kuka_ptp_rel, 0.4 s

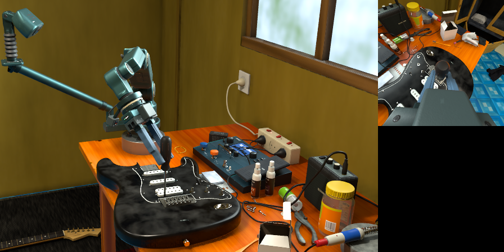R joints 24 46 46 37 67 -66, 454 -96 882, 55 36 -75, 55 -83 0, 26. Camera 1474 -485 1359, -86 38 -34, 40 92 3

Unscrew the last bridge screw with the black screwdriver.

PTP_REL {A1 -7.05, A2 -13.21, A3 25.54, A4 -7.67, A5 -25.31, A6 19.93}
GRIP(0.0)
